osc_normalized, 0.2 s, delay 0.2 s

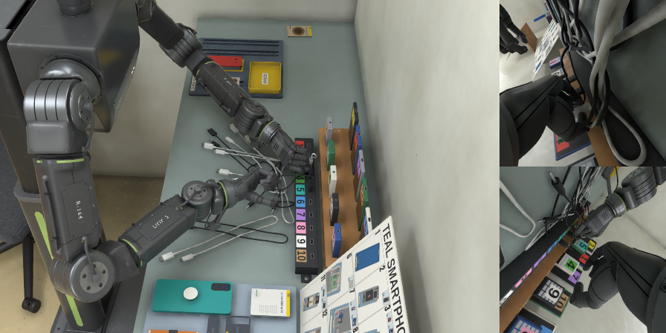R 472 -75 105, 98 -12 -14, 12 99 0, 13, tips 14 21 91, 14 58 91, 5 37 63, -9 34 55, -18 32 50. L 541 95 44, 94 9 -34, -10 99 -3, 1, tips 10 -30 90, 15 -51 93, 6 -38 53, -9 -37 47, -18 -35 43. Base. Camera 492 -991 1109, -7 70 -71, 99 11 0

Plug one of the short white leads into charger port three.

[0.000, 0.000, 0.000, 0.000, 0.000, 0.000, 0.67, 0.000, 0.000, 0.000, 0.000, 0.000, 0.000, 0.000, 0.000, 0.000, 0.000, 0.000, 0.000, 0.000, 0.000, 0.000, 0.002, -0.004, 0.010, 0.000, 0.000, 0.000, 1.00, 0.000, 0.000, 0.000, 0.000, 0.000, 0.000, 0.000, 0.000, 0.000, 0.000, 0.000, 0.000, 0.000, 0.000, 0.000, 0.000, 0.000, 0.000]
